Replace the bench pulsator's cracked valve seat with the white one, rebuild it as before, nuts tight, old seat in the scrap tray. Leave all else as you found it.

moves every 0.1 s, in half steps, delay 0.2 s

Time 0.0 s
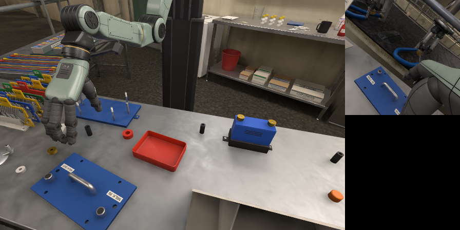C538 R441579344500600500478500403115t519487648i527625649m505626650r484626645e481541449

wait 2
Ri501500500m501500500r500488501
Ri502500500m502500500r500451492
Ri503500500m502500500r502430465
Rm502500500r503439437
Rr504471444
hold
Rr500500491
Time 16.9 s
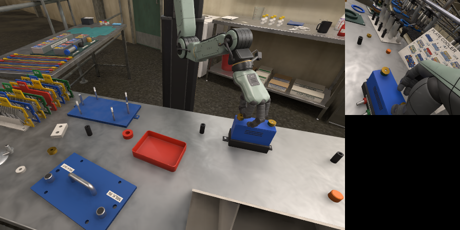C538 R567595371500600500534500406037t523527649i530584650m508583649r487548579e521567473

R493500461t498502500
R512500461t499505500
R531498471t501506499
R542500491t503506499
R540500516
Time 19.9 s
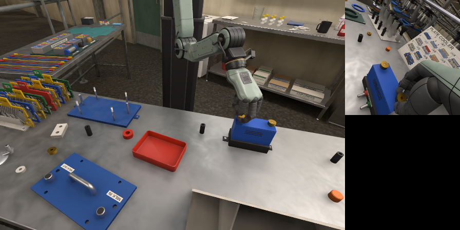C538 R565595374500600500534500406016t520538649i531573650m508573650r487549575e520568475

Rr500501497
hold
Rr500501497
hold
R500498500
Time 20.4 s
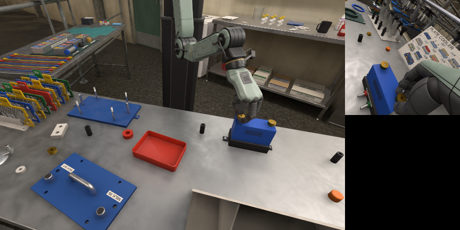C538 R565595374500600500534500406016t520538649i531573650m508573650r487549570e520568475

Rr500502499
R500496500
R500490500
R500484500
R500478500
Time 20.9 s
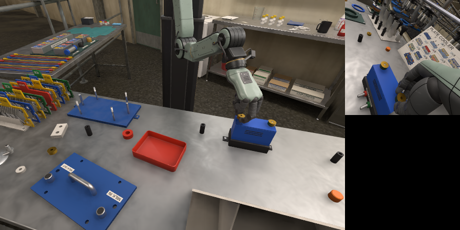C538 R565594374500600500534500406016t520538649i531573650m508573650r487552568e520568475

R500478500
R500486500
hold
hold
R497494500
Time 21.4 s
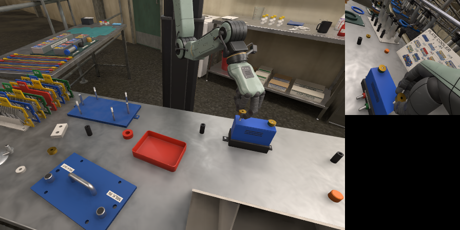C538 R565590374500600500534500406016t520538649i531573650m508573650r487552568e521567473

R493488498500502500500
R486488496500508500500
R476496494500512500500
R465508490500518500500
R454518486500522500500
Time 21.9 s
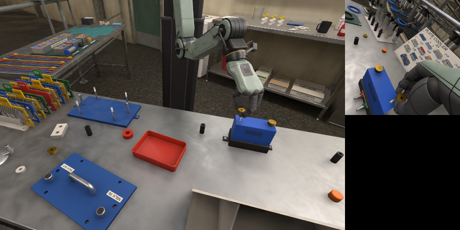C538 R562588373500600500529500404016t520538649i531573650m508573650r487552568e520567473

R443528482500526500500
R435536482500532500500
R432540481499534498500t502513496i498492497
R431540480499534498500t502515496
R428542480500536500500t502517495i498491497m499494498
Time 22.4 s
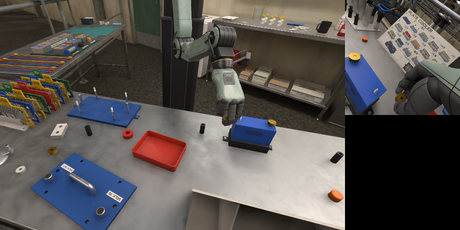C538 R546596368501600500503500400016t520538649i531573650m508573650r487552568e517568475

R432546481500534500500i498490497
R445554484500528500500
R460560487498520501500m500493497
R479560494498510501500
R494558500
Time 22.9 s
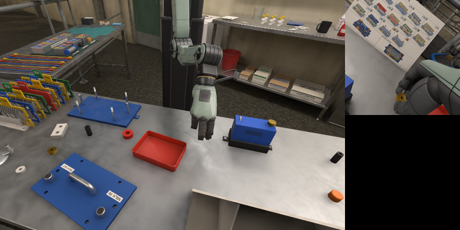C538 R530610363502600500475501403015t520539649i531573650m507573650r487552568e514568476

R501546502
R501536502
R500526500
R500518500
R500510500
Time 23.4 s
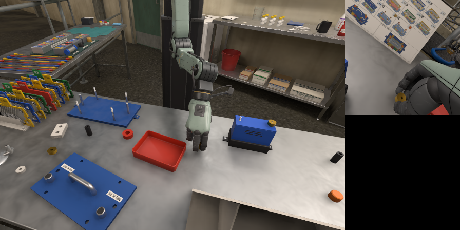C538 R529622363502600500474501404015t520539649i531573650m508573650r487552568e514569477

hold
hold
Rt500508498i499495499m500497499
Rt500499500i500499500m500499500
Ri500501500m500501500
hold
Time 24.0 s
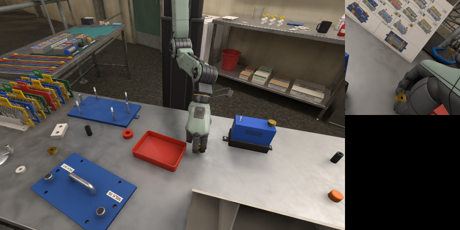C538 R529623363502600500474500404017t520537649i531573651m508573650r487552568e514569478

Rt500500499i500501500m500502500
Rt500499500i500502500
Rt500495500i500506500m500505500r500500501
Rt500491500i499512499m500509500r500498505
Rt500489500i499516499m500511500r500499506
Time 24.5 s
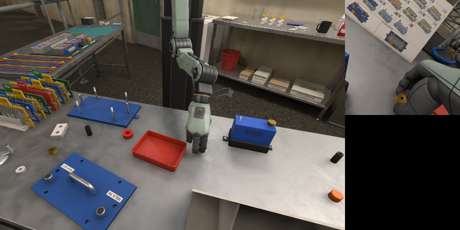C538 R529623363502600500474500404024t520534649i531577650m508577650r487552568e514569478

Ri499515499m500509500r500499506
Rt500496500i500505500m501507500r500499506
Ri500499500m501505500r500498505
Ri501496500m501504500r500498504
Ri500497500
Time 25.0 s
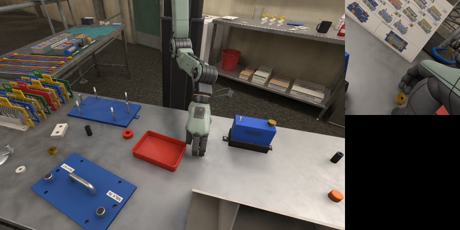C538 R529623363502600500474500404046t520524649i530590650m508588650r487549577e514569478

R500488500
R500470500r500500501
R500454500m500498500
R500446500m499497500
R510442499500504500500
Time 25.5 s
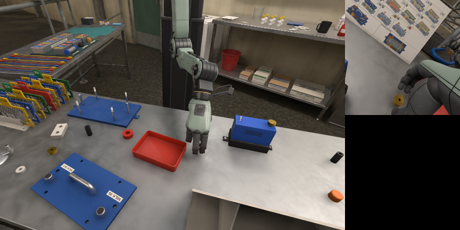C538 R529617363502600500474500404046t520524649i530587649m509591650r487548580e514569477

R527438501501508502500
R552436503501514502500
R574440503501522502500
R586446503501526502500
R592448504501526502500
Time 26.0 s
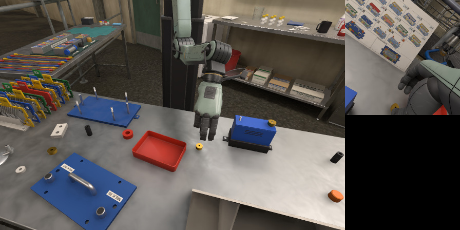C538 R542599364501600499461500408044t520524649i530587649m508588649r487548580e519567472

R586454503503524500500
R579464504502522499500
R579480504500524500500
R590490505501526502500
R600496504501528502500
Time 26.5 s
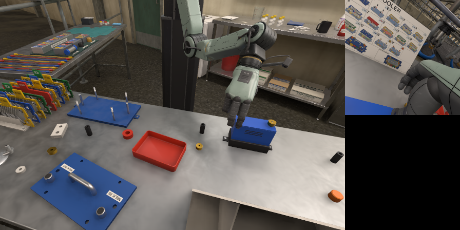C538 R562590365501600499442500419044t520524649i530587649m508588649r487548580e534560462

R605498503501530502500
R595500504500528500500
R574500503502522499500
R544500502502512499500
R517498501
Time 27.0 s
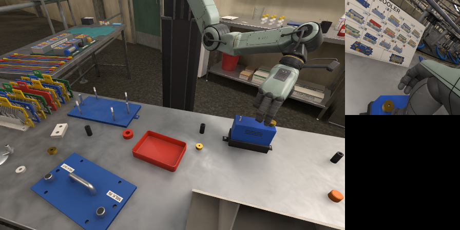C538 R588590366499600500423500436044t520524649i530587649m508588649r487548580e553547453

hold
hold
R500500500500500500500
hold
hold
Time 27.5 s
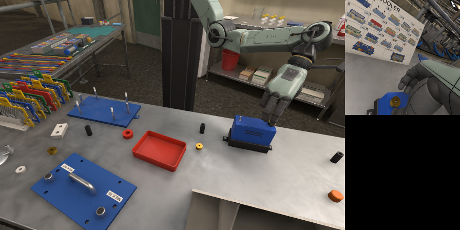C538 R590590366500600500422500438044t520524649i530587649m508588649r487548580e555545452

R500510500t500503500i500498500m500497500
R500522500t500505500i500497500m500496500
R501526502i500497500m500496500
R501522502t500504500i500497500m500496500
R500516500t500504500i500497500m500496500
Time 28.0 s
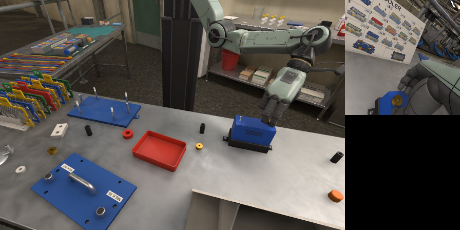C538 R591594367500600500422500438036t520529649i530584649m508584649r487548580e555545453

R500508500t500504500i500497500m500496500
R500502500t500504500i500497500m500496500
Rt500504500i500497500m500496500
Rt500504500i500497500m500496500
Rt500504500i500497500m501496500
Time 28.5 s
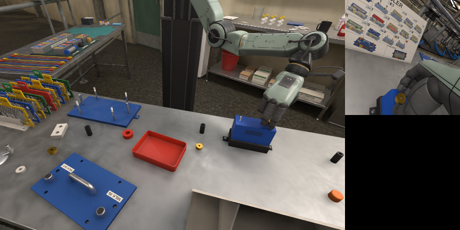C538 R591596367500600500422500438025t520534649i530580649m508578650r487548580e555546453

Rt499504500i500497500m501496500
Rt499504500i500497500m500499500
Rt500499500i500497501m500501500
Ri500497501
Ri500496500
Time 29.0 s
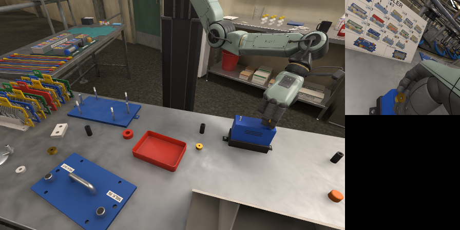C538 R591596367500600500422500438020t520536649i530576650m508576650r487548580e555546453

R500500500500496500500
R500500500500468500500t500510497i500495498m500496498r500500499
R500500500500438500500t501513497i499494498m499494498r500500496
R497500503499424498500t501513497i499494498m499494498
R496500501499420498500t501515496i499493498m499493498r500500496
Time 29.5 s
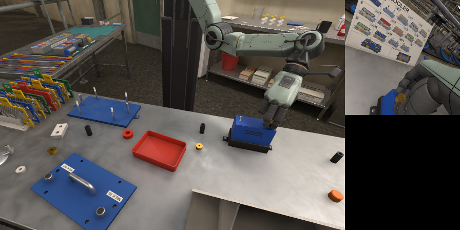C538 R591596366500600500439500421017t520538648i531573650m508575649r487548579e550551457

R497500500500422500500t501518494i499491497m500492497r500500497
R497500500500426500500t500520493i498490496m500491496r500500497
R497500500499430498500t500523492i498489496m500490496r500500497
R497500500499432498500i498489496r500501497
R497500500500438497500t501523492r500501497
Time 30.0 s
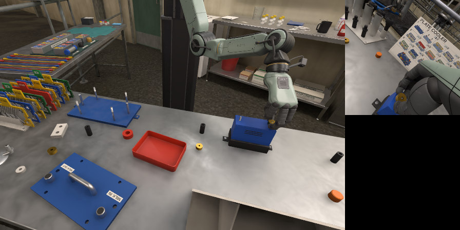C538 R591596367500600500506500400015t521539648i530572649m508574649r487549573e537560464

R497500497502462499500r500501497
hold
R499500498499498498500r500501498
hold
hold
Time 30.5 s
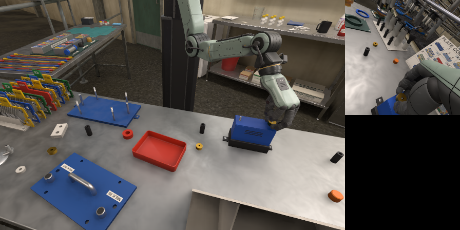C538 R591596367500600500535500406015t521539648i531572649m508574649r487550569e533561464

Rt500518494i499492497m500492497r500501499
Rt500506498i500497499m500497499r500501500
Rt500499500i500501500m500501500r500500501
Rr500499501
Ri500501500m500501500
Rt500500499i500501500m500501500
Rt500498500i500503500m500503500
Rt499493500i500508500m500507500r500499503
Rt498492500i500508500r500499506
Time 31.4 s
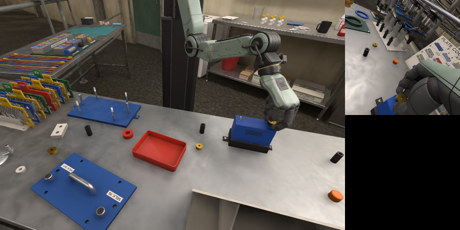C538 R591596367501600500535500406021t521536648i531575649m508577649r487550569e533561464

Rr500498507
Rt499497500r500499507
Rt500500501
Rt500501500r500500503
Rt500501500r500500502
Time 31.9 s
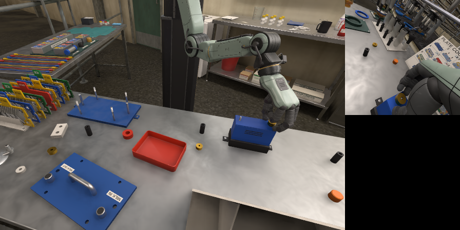C538 R590596366501600500535500406036t519528648i531582649m508583649r487548578e532561464

R499500496t500501500
R491498476
R485498458
R494498453
R508498457500500500500
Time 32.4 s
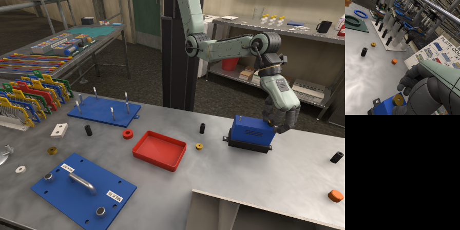C538 R588596361500600500535500406038t519525649i531582649m508583649r487548580e533560461

R528498468t502505499
R542498485t503506499
R543498511t505505499
R533500533t506502500
R512502545t506498501
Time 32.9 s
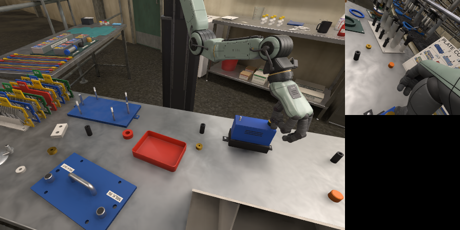C538 R595595355500600500535500406030t517533647i531582649m508583649r487548580e537555455

R489502543t504495502
R472504532t501492502
R462504514t497491502
R462502493t494492501
R468500475t491495500
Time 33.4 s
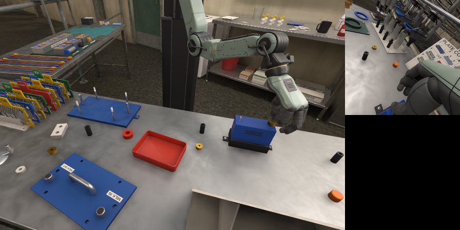C538 R593595364501600500535500406034t527530649i531582649m508583649r487548580e534560462

R485500463t491501499
R505500459t493505499
R527500467t498507499
R541500486t501507499
R542498512t503505500
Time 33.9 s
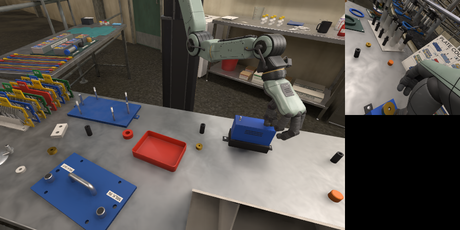C538 R592595355500600501535501406037t513527648i531582649m508583649r487548580e535556455

R531500534t506503500
R510502543t506499501
R489504543t505494501
R471504534t502490502
R459504519t498487502
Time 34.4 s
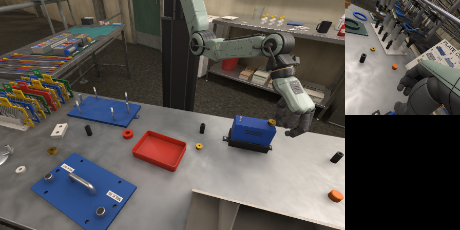C538 R597594361501600500535500406024t523539647i531582649m508583649r487548580e537558459

R456504495t495488502
R464502473t492493501
R485502460t492499500
R506502461t494504500
R528500471t498505499
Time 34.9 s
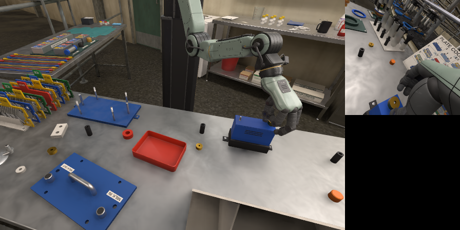C538 R589595359500600500535500406042t519521649i531582649m508583649r487548580e533558459

R539498488t501506499
R539498512t503505499
R531500531t507504500
R512502545t508499501
R489504546t507494502
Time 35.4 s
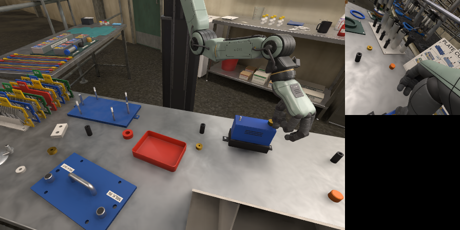C538 R597594357500600500535500406029t515535647i531582649m508583649r487548580e538555456

R470504536t503490502
R457504518t498489502
R458504494t495491501
R467502473t493495501
R486502462t493500500
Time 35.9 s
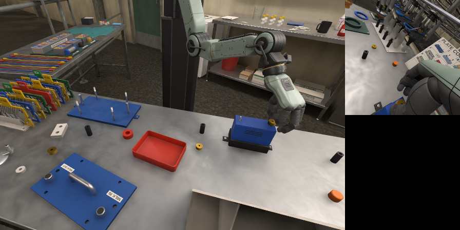C538 R591595363501600500535500406039t525524649i531582649m508583649r487548580e534560461

R505500459t495505500
R527498470t498508499
R541498486t501508499
R540500513t504507499
R531502534t507504500
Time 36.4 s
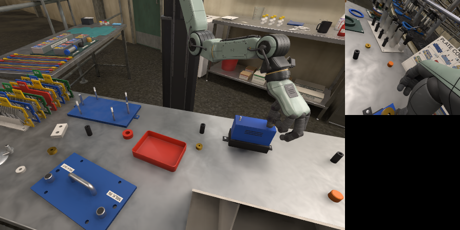C538 R593595354500600501535500406036t513528648i531582649m508583649r487548580e537555454

R512504545t507499501
R488504544t506494501
R469504534t503491502
R459504516t498489502
R458504494t495491501
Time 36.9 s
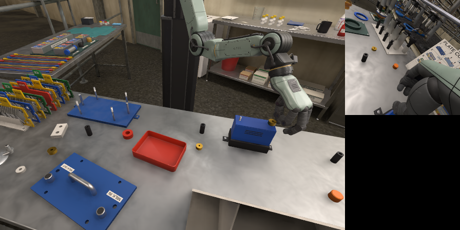C538 R595594363501600500535500406029t526535648i531582649m508583649r487548580e536559461

R465502474t492495500
R483502462t492501499
R505500459t494505499
R525498468t497508499
R540500485t501508499
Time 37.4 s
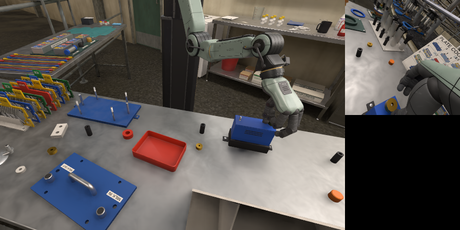C538 R589595357500600501535500406042t516522649i531582649m508583649r487548580e534557457

R540500513t503506500
R531500534t506503500
R509502545t506499501
R488504544t505495502
R470506533t502491502
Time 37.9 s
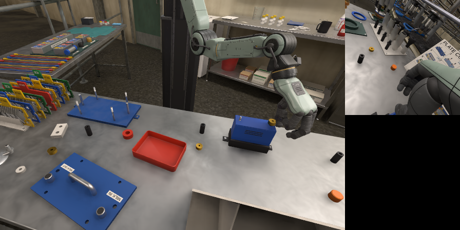C538 R597594359501600500535500406026t520538647i531582649m508583649r487548580e538556457

R457506518t498488502
R456504495t495489501
R465502474t492495500
R486502462t494500500
R506502461t497503500
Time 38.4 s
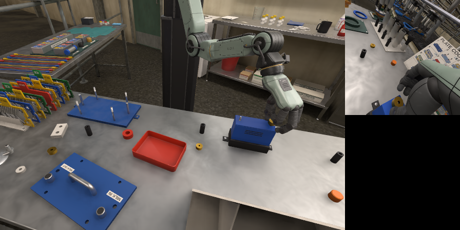C538 R588595360500600500535500406041t519523649i531582649m508583649r487548580e533559460

R526500472t499504500
R539498488t501505500
R539498512t503504500
R530500532t505501500
R509504545t505498500
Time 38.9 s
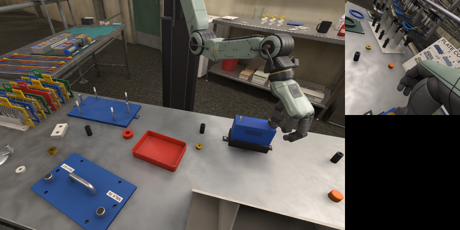C538 R595594355500600500535500406032t515532648i531582649m508583649r487548580e538555454

R486504546t503495501
R464504541t499493501
R456502532t498495501
R469502519t497497500
Rt498500500
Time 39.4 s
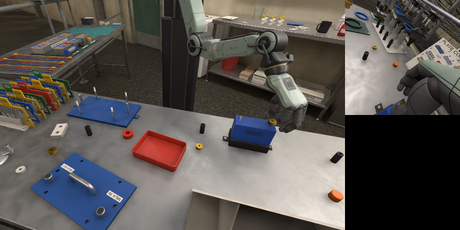C538 R592594366501600500535500406035t521528649i531582649m508583649r487548580e534561463

hold
Rt499502499
Rt500503499m500499500
Rt500506500i500497501m500496501
Rt500504500m500496500
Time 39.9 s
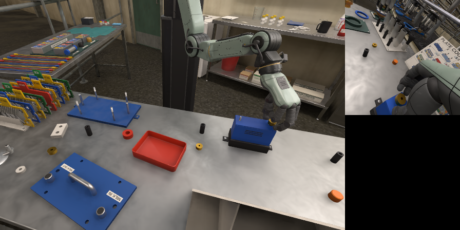C538 R590595366500600500535500406034t519529648i531582649m508583649r487548580e533561464

Rt500504500i500496500m500495500
Rt500504500i500494500m500494500
Ri500494500
Rt500503500i500495500m500495500
Rt500499500i500494500m500499500
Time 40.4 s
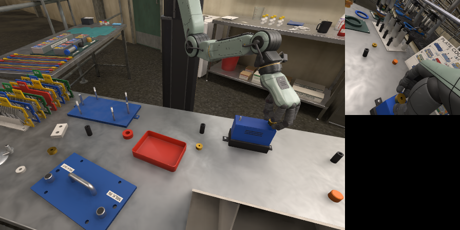C538 R590595366500600500535500406021t520535649i531576650m508575650r487548580e533561464

Ri500494500
Rt500501500i500499500m500498500
Rt500508498i499497498m500495498r500500499
Rt501513497i498495497m499493497r500500496
hold
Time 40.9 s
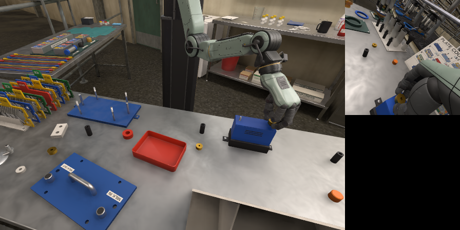C538 R590595366500600500535500406018t520536649i531572650m508573650r487548579e533561464

Ri499494498r500500496
Rt500511497m500494498r500500497
Rt500512497r500500497
Rr500500497
Rt501512497i499494498m500493497r500501497
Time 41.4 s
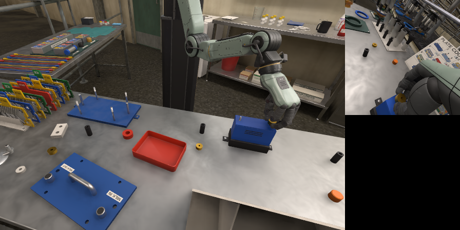C538 R590595366500600500535500406016t519537648i531571650m508573650r487548574e533561464

Ri499493498r500501497
Rt501513497r500501497
Rr500501497
Rt501514496
Rr500502499
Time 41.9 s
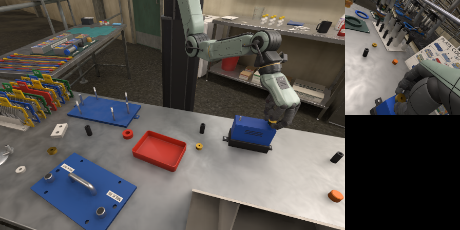C538 R590595366500600500535500406016t519537649i531571650m508573650r487550569e533561464

R500498500i498493498m499492497r500502499
R500496500
R500490500t502514496
R498486501t502515496
R498480501
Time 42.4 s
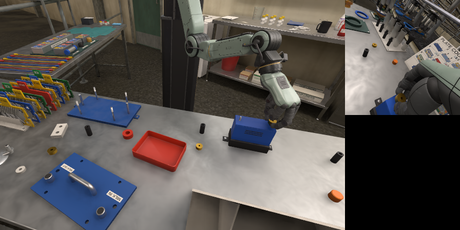C538 R590594366500600500535500406015t519537648i531571650m507573650r487552567e533561464

R500476500i498492497
R500482500
hold
hold
hold
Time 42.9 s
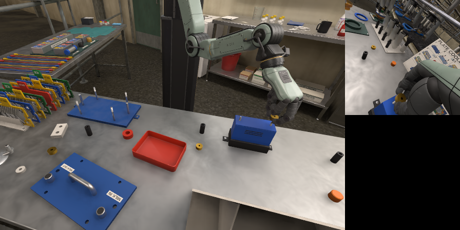C538 R590590367500600500535500406015t519538648i530571650m507572650r487552567e533561463

R500492497
R502486493
R506488485500502500500
R509498474500504500500
R513512460500506500500
R518528450498506501500
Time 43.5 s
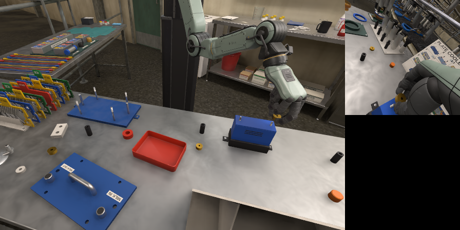C538 R592588362500600500533500406015t519538648i530571650m507572650r487552567e535558460

R520544444498506501500
R522556439498508501500
R519564445497508500500
R517570455499506498500
R511572467499504498500
